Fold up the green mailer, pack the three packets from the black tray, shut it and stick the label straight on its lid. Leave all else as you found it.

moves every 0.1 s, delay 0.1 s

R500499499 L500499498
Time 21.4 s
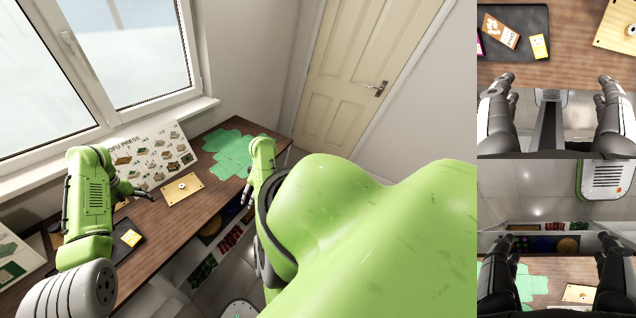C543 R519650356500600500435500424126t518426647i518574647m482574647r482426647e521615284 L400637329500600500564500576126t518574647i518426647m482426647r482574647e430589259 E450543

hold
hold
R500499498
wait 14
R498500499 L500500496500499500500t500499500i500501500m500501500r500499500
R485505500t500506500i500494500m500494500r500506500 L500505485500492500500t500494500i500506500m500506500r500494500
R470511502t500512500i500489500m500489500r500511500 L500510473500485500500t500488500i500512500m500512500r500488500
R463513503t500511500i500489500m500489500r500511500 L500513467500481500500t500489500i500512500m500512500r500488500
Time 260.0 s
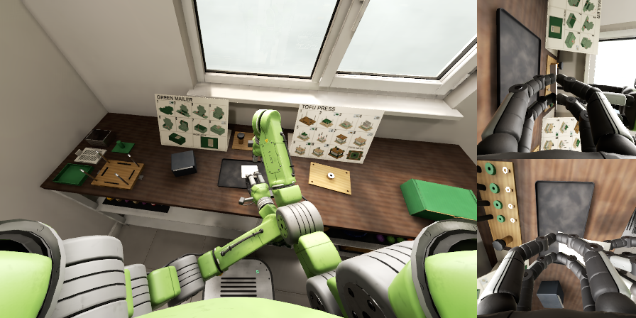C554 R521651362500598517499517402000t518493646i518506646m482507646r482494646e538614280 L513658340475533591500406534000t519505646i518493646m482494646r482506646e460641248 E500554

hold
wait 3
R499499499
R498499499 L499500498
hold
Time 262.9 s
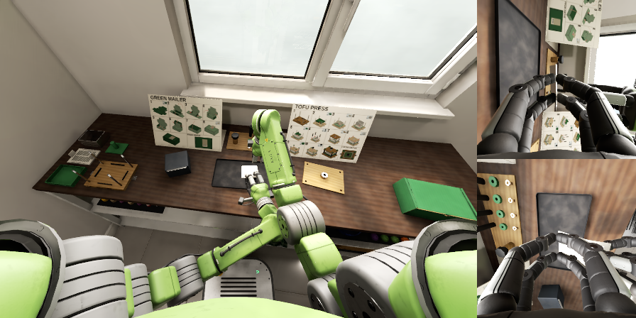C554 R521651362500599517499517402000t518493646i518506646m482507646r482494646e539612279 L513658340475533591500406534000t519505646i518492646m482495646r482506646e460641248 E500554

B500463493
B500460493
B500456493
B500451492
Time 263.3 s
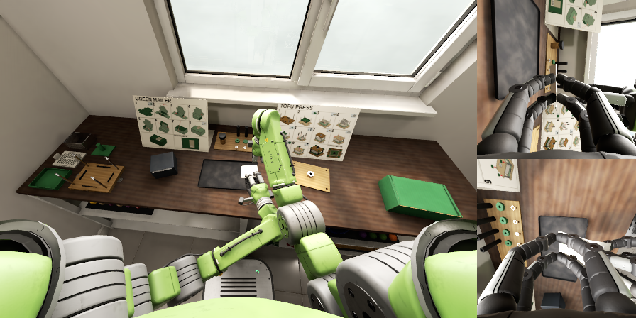C554 R521651362500599517499517402000t518493646i518506646m482507646r482494646e537612279 L512658340475533591500406534000t519505646i518492646m482495646r482506646e458641248 E500554

B500447491
B499445490
B499442489
B500439489
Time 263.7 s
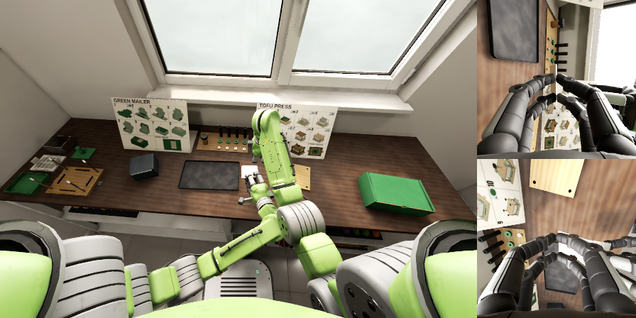C554 R521651362500599517499517401000t518493646i518506646m482507646r482494646e536612279 L512658340475533591500406534000t519505646i518492646m482495646r482506646e457641248 E500554

B500436489
B500435489
B499434488
B499432488
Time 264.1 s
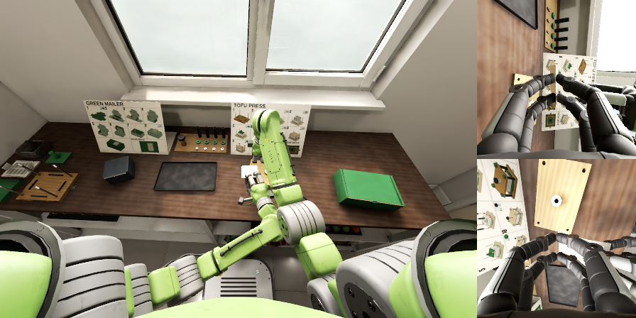C554 R521651362500599517499517401000t518493646i518506646m482507646r482494646e535612279 L512658340475533591500406534000t519505646i518492646m482495646r482506646e456641248 E500554

B499431488
B500431488
B500432488
B500432488
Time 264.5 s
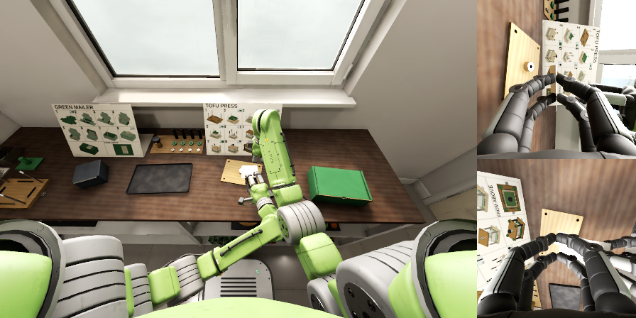C554 R521651362499598517499517402000t518493646i518506646m482507646r482494646e535612279 L512658340475533591500406534000t519505646i518492646m482495646r482506646e456641248 E500554

B500432488
B499433488
B499435489
B499437489
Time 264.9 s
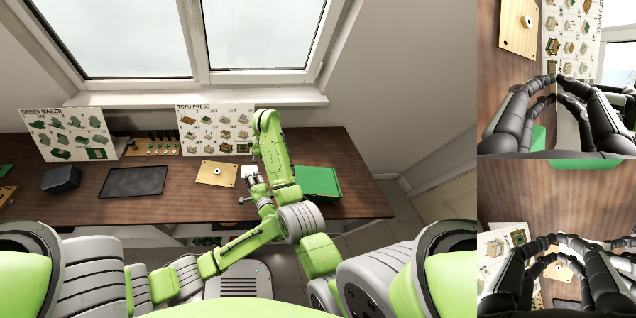C554 R521652362499599517499517401000t518493646i518506646m482507646r482494646e535612279 L512658340475533591500406534000t519505646i518492646m482495646r482506646e456641248 E500554

B500440489
B500442490
B500445491
B500448491
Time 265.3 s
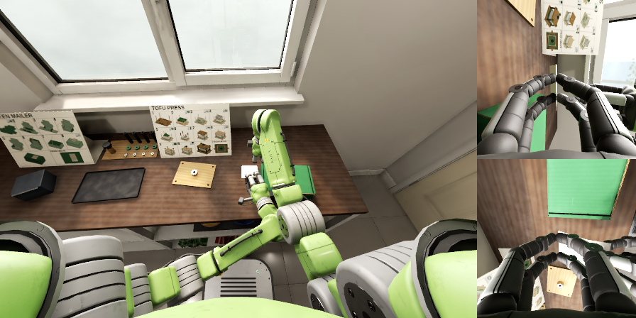C554 R521651362499599517499517401000t518493646i518506646m482507646r482494646e538612279 L512658340475533591500406534000t519505646i518492646m482495646r482506646e459641248 E500554

B500451491
B500455492
B500460493
B500464494
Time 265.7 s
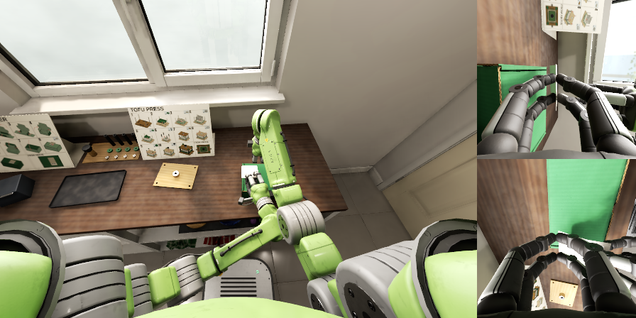C554 R520651362499599517499517401000t518493646i518506646m482507646r482494646e536612279 L512658340475533591500406534000t519505646i518492646m482495646r482506646e457641248 E500554

Lt500496498i500507497r500491496 B500468494
B500472495
B500478496
B500483497
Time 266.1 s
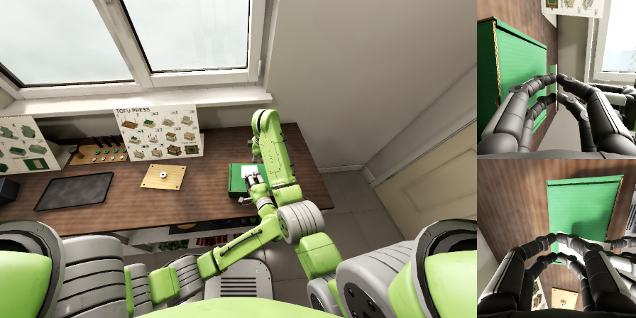C554 R520651362499599517499517401000t518493646i518506646m482507646r482494646e538612279 L512658340475533591500406534000t519505646i518493646m482495646r482507646e459641248 E500554

B500488498
B500492499
hold
hold
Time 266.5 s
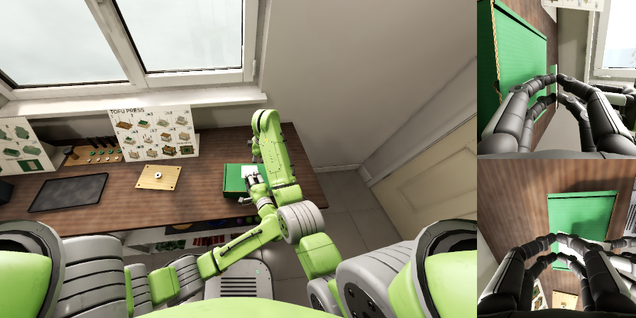C554 R520651362499599517499517402000t518493646i518506646m482507646r482494646e538612279 L512658340475533591500406534000t519505646i518493646m482495646r482507646e459641248 E500554

hold
hold
hold
hold
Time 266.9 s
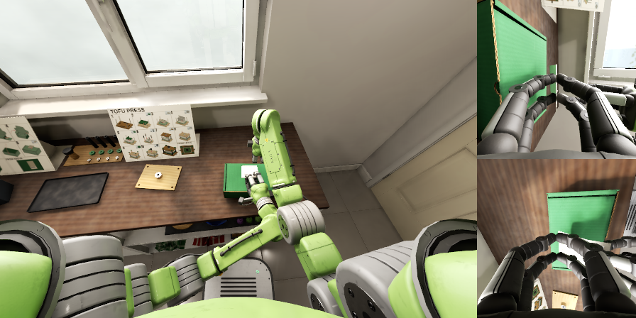C554 R521651362500599517499517401000t518493646i518506646m482507646r482494646e539612279 L512658340475533591500406534000t519505646i518493646m482495646r482507646e460641248 E500554

R494512499 L503507498500501500500
R488525500 L504515497500502500500
R485531500 L503519497
R485530501 L501518499
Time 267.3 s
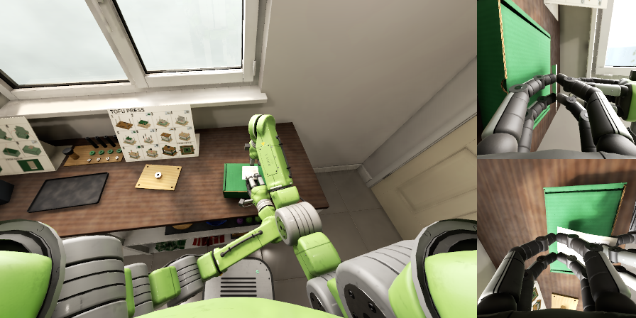C554 R518658362500599517499517401000t518493646i518506646m482507646r482494646e538614279 L513663340476533591501406534000t519505646i518493646m482495646r482507646e459642248 E500554

R485530500 L500519499
R487529500i500496499 L499518499
R492523499t500503499 L499511499
R497517499501500500500 L500503499
